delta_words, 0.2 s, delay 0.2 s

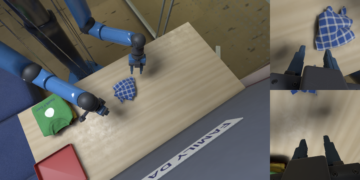R -183 851 135, 12 99 -3, 83 -11 -54, 40. L 5 849 377, -4 95 -31, -100 -5 -3, 45. Base. Camera 993, 0 96 29, 100 0 0

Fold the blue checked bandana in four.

R right 21 down 8 away 15 tipnear 2 ccw 6 L right 3 up 3 near 3 tipnear 2 cw 2 B500500500
